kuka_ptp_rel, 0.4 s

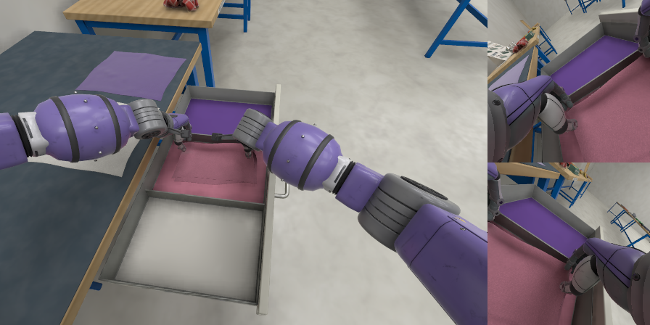R joints 78 8 -71 72 15 -69 66, 595 33 750, 1 1 -100, 100 -3 1, 26, tips 15 26 125, 21 67 125, 4 68 125, -13 68 121. L joints 94 47 -95 84 39 -41 62, 601 236 749, 1 0 -100, -100 3 -1, 27, tips 15 -26 124, 21 -67 125, 4 -68 125, -12 -68 122. Torso joints 408. Base. Head 6 54. Camera 167 7 1278, 58 6 -81, 10 -99 0

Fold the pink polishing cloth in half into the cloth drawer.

R: PTP_REL {A1 1.74, A2 1.20, A3 1.67, A4 5.10, A5 1.74, A6 -5.06, A7 -1.08}
R: GRIP(26.6)
L: PTP_REL {A1 4.57, A2 2.37, A3 -1.22, A4 4.65, A5 3.15, A6 -3.04, A7 -0.74}
L: GRIP(26.9)
